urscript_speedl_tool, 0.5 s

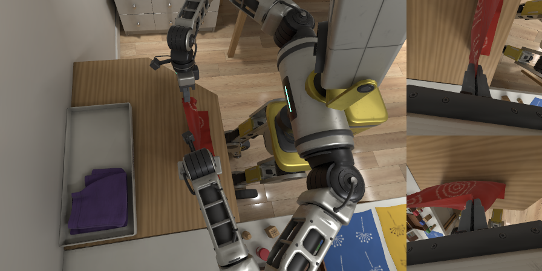R -1 677 368, 10 93 -34, -19 36 92, 3. L 47 677 116, 8 99 11, 99 -9 14, 2. Base. Camera 1688, 8 94 32, 100 -8 0

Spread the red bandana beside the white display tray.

speedl(in_tool([0.063, 0.028, 0.056, 0.08, 0.02, 0.01]), a=5) # right
rq_move(255) # right
speedl(in_tool([-0.006, -0.069, 0.057, -0.05, 0.03, 0.00]), a=5) # left
rq_move(255) # left
set_base([0.000, 0.000, 0.000])
